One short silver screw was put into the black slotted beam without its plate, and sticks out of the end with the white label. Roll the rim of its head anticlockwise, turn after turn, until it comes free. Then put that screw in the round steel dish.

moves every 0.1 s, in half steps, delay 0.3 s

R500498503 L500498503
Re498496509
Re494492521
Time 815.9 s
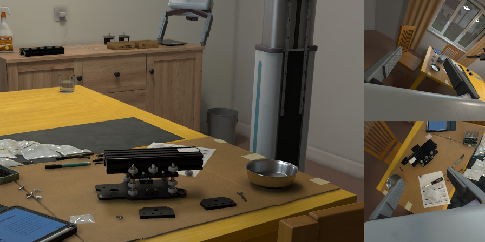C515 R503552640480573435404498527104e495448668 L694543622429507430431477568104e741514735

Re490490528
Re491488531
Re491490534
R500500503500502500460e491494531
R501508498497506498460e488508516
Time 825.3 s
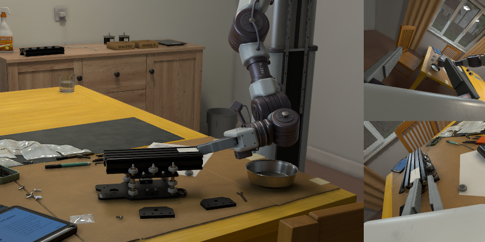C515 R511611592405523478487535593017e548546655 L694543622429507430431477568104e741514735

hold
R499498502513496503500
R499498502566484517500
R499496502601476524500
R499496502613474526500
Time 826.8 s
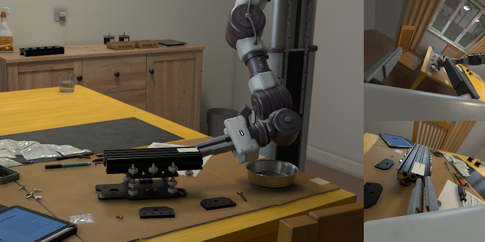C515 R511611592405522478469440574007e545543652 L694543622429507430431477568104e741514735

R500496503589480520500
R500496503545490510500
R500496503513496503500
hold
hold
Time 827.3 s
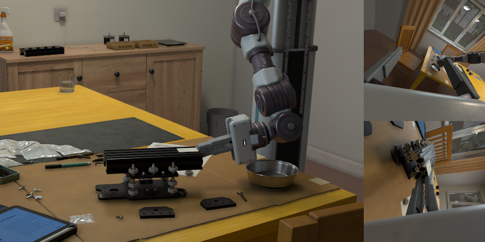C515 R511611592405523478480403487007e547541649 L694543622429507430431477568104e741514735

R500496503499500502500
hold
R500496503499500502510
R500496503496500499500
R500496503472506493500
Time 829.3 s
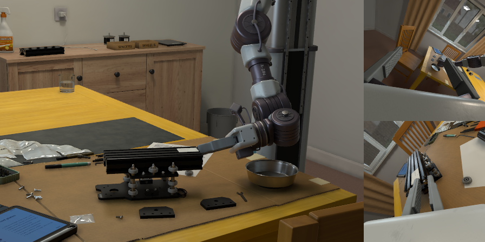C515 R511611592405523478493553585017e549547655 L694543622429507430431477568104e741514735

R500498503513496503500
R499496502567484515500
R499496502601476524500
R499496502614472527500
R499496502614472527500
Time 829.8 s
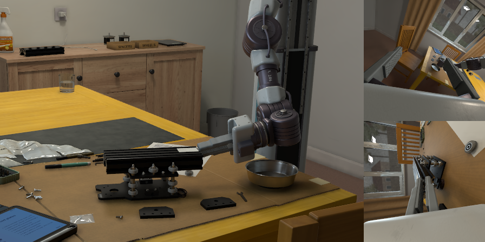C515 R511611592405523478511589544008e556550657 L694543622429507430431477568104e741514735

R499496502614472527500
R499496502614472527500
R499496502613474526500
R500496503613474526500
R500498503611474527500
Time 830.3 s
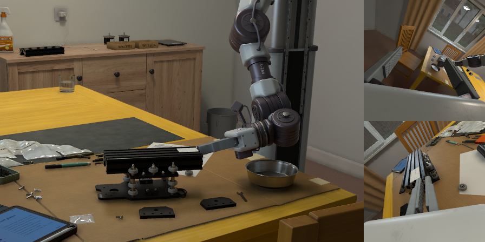C515 R511611592405523478484526595007e547545654 L694543622429507430431477568104e741514735

R500498503614472527500
R500496503614472527500
R500496503613474526500
R500496503613474526500e521496486
R500496503588480521510
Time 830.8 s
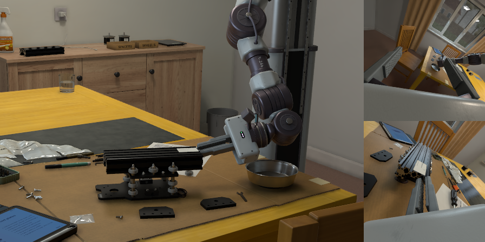C515 R511611592405522478469425559007e545542651 L694543622429507430431477568104e741514735

hold
R500496503487502497500
R500498503432516482500
R499498502399524476500
R499498502386528473500
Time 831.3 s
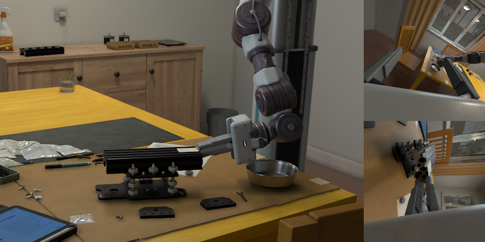C515 R511611592405522478482403482013e548541649 L694543622429507430431477568104e741514735

R500498503386526473500
R500498503387526474500
R499498504387526474500
R500498503386526473500
R499498502386528473500
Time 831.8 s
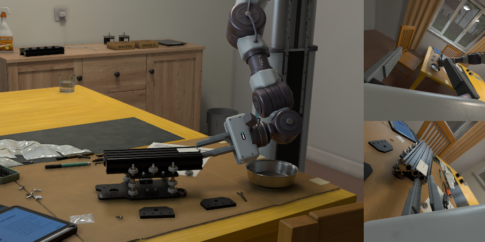C515 R511611592405523478469419550017e544542651 L694543622429507430431477568104e741514735

R499498502386528473500
R500498503387526474500e537522511
R500498503386526476500
R500496503386528476500
R502496501386528473500
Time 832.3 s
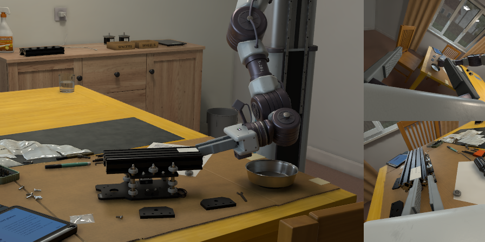C515 R511611592405523478479506598017e546545654 L694543622429507430431477568104e741514735

R502498501411520480490
R500498503455510490500
R500496503513496503500
R500496503567484515500
R498496503601476524500
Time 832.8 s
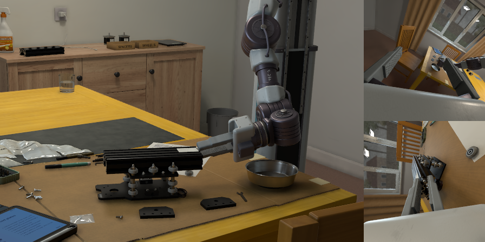C515 R511611592405523478511589544017e557550657 L694543622429507430431477568104e741514735

R499496502611472527500
R499496502614472527497
R499496502616472528505
R499496502614474527500
R499496502613474526500
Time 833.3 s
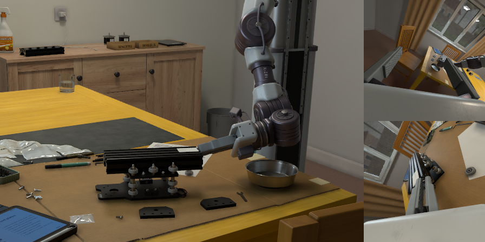C515 R511611592405523478497563578008e551547655 L694543622429507430431477568104e741514735

R499496502614474527500
R499498502614472527500
R500498503614472527500
R500496503613474526500
R500496503613474526500
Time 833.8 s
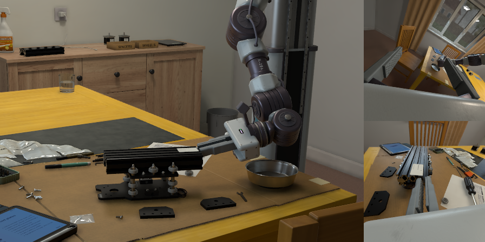C515 R511611592405522478470457585007e545543653 L694543622429507430431477568104e741514735

R499496502614474527500
R500496503591478521500e520496488
R500496503547490512500
hold
R500496503500500500500
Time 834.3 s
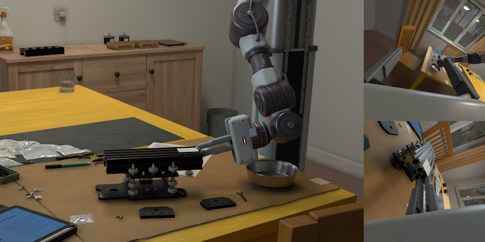C515 R511611592405523478477403502007e547541649 L694543622429507430431477568104e741514735

hold
hold
hold
hold
hold
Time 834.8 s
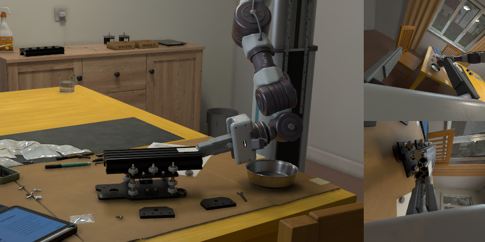C515 R511611592405523478481404480007e548541649 L694543622429507430431477568104e741514735

R501496506
hold
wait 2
R500496503497500500510
R500496503488502498500
R500496503452512490500
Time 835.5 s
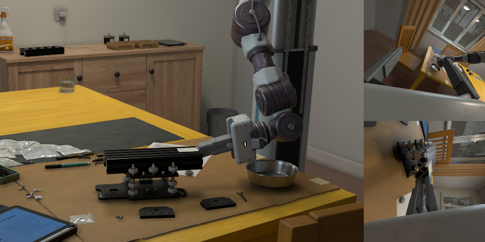C515 R511611592405523478481404481007e547541649 L694543622429507430431477568104e741514735

R500498503414520480500
R500498503390526474500
R499498504387526474500
R499498502386526473500
R499498502387526474500
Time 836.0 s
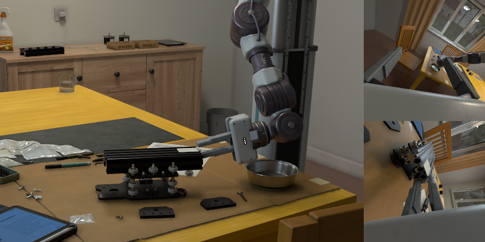C515 R511611592405522478475404512017e546541650 L694543622429507430431477568104e741514735

R500498503387526474500
R500498503386526473500
R500498503386526473500
R500498503387526474500e530520511
R500498503387528474500
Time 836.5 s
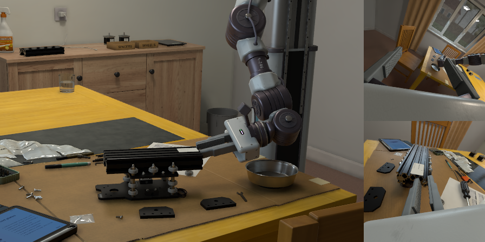C515 R511611592405522478470456585017e545543653 L694543622429507430431477568104e741514735

R499496502387526474500
R500496503386526473500
R500498503393524477490
R500496503433516485500
R502496501482504496500
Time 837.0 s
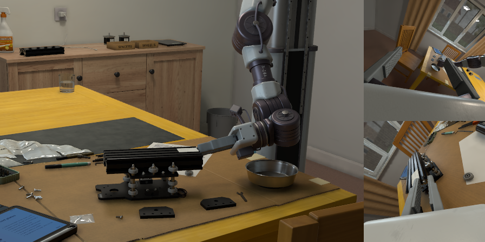C515 R511611592405523478497561579017e550547655 L694543622429507430431477568104e741514735

R499498502541490510500
R499498502586480520500
R499496502610474526500
R499496502614472527497
R499498502614472527506
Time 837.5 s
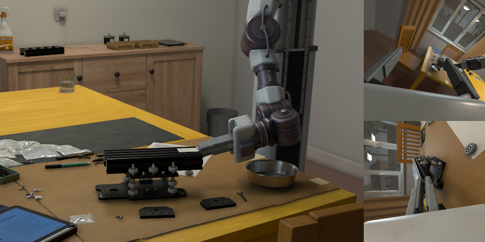C515 R511611592405522478509587549007e555549657 L694543622429507430431477568104e741514735

R499498502614472527500
R500498503614474527500
R500498503614474527500
R500498503615474525500
R499498504613474526500
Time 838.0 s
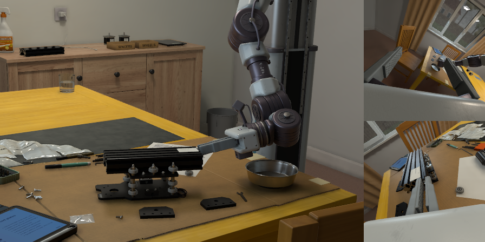C515 R511611592405522478479507597007e546545654 L694543622429507430431477568104e741514735

R498498503613474526500
R498498503613474526500
R500498503613474526500e516494487
R500496503605474525510
R500496503567484515500
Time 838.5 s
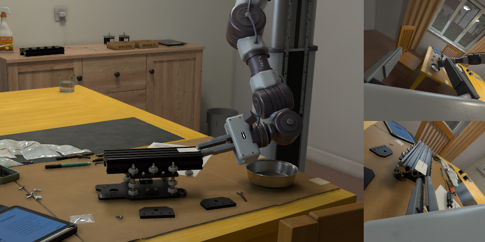C515 R512611592405522478469419550007e545542651 L694543622429507430431477568104e741514735

R499496504518496504500
R500498503457510489500
R500498503414522480500
R499498502390528474500
R499498502386526473500
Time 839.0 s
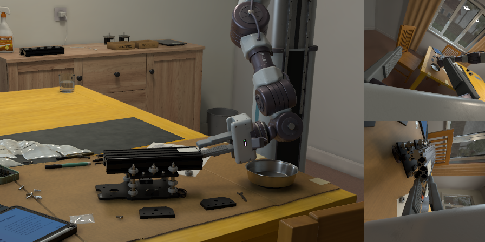C515 R511611592405523478481403483017e547541649 L694543622429507430431477568104e741514735

R499498502386526473500
R499498504386526473500
R500498503386528473500
R500498503387526474500e524516511
R502498501385528475500
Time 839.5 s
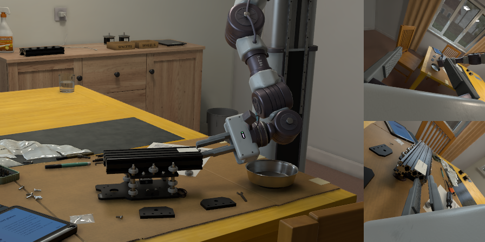C515 R511611592405523478468432566017e544542652 L694543622429507430431477568104e741514735

R500498503386526476500
R500496503387526474500
R500498503386526473500
R499496502387526474500
R500498503395526475490
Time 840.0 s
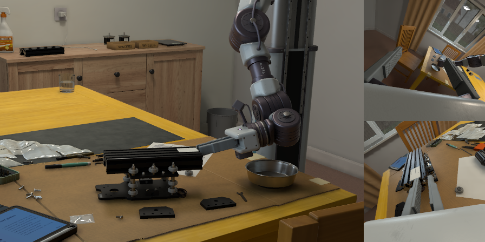C515 R511611592405523478484526595017e548546655 L694543622429507430431477568104e741514735

R500496503433516485500
R500498503481504495500
R499496502543490511500
R499496502588480521500
R499496502610474526500
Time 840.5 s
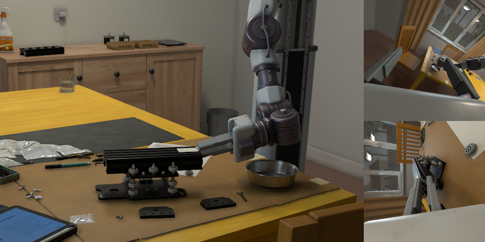C515 R511611592405523478512590541009e557550657 L694543622429507430431477568104e741514735

R499498502614472527497
R499498502614472527505
R500498503613472526500
R500498503613474526500
R500498503613474526500
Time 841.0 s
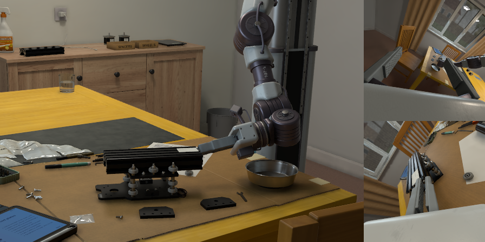C515 R511611592405522478490545589008e550547655 L694543622429507430431477568104e741514735

R499498502614474527500
R499498502613472526500
R499496502613472526500
R500496503613474526500
R500496503613474526500e517496485
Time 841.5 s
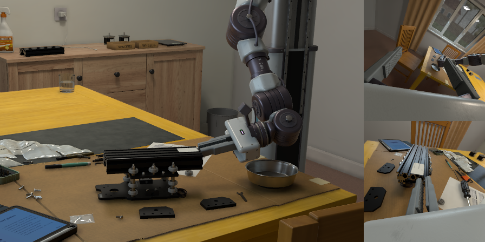C515 R512611592405522478470457585007e545543652 L694543622429507430431477568104e741514735

R500496503605476525500
R500496503569484516500
R499496504528494507500
hold
hold
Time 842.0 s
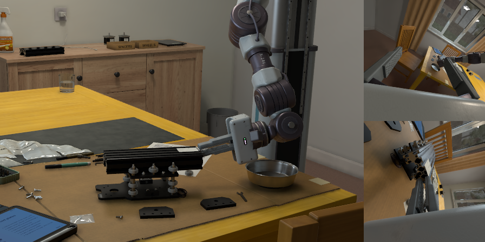C515 R512611592405523478478403493007e546541649 L694543622429507430431477568104e741514735

R500496503499500502500
R500496503499500502510
R500496503497500500500
R500496503477506494500
R499498502436516485500
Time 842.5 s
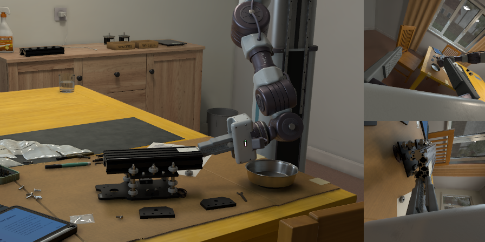C515 R512611592405523478481404480007e547541649 L694543622429507430431477568104e741514736

R499498502401524477500
R498498503389526476500
R499498504386526473500
R500498503386526473500
R499498502387526474500
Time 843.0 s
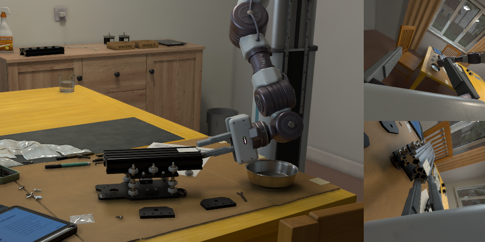C515 R511611592405523478473406520017e546541650 L694543622429507430431477568104e741514735

R500498500387526474500
R499498502387526474500e521518512
R500498503387526474500
R499498504386526473500
R499496502387526474500
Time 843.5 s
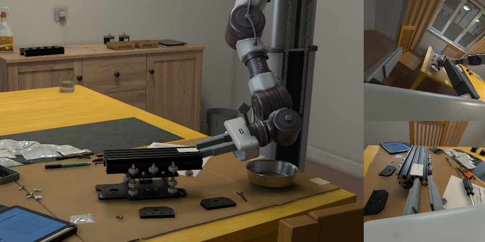C515 R511611592405523478472474592017e545543653 L694543622429507430431477568104e741514735

R499498502386528473500
R502498501387528474500
R500496503407522479490
hold
R499496502506498502500
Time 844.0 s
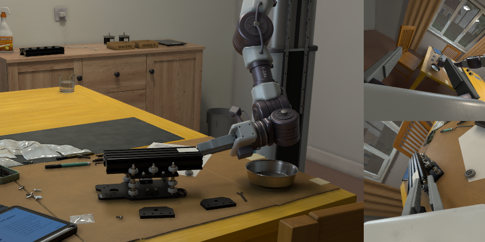C515 R511611592405523478496560580017e551548656 L694543622429507430431477568104e741514735

R499498502563484514500
R499498502597476523500
R499498504611474527500
R500498503614474527500
R499496502614474527500
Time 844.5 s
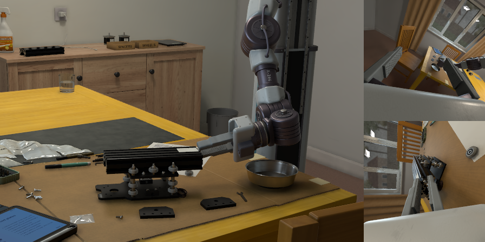C515 R511611592405523478509587548017e554549656 L694543622429507430431477568104e741514735

R499496502613474526500
R499496502613474526497
R499496502613474526505
R500498503613474526500
R500498503613474526500
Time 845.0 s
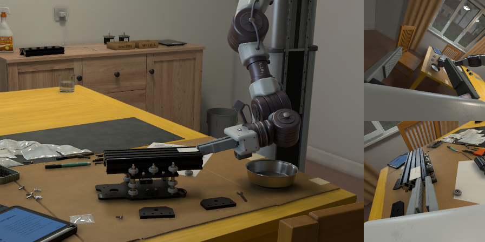C515 R511611592405522478477498597008e546545654 L694543622429507430431477568104e741514735

R500496503613472526500
R500496503613472526500
R500496503611474527500
R500496503591480524510
R500496503548490513500
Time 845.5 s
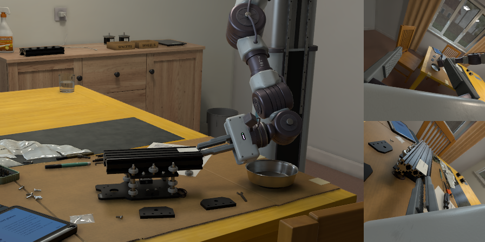C515 R511611592405522478469420552007e545542651 L694543622429507430431477568104e741514735

R500496503494502498500
R500498503437514483500
R499498504402522476500
R499498504387526474500
R499498502385528475500
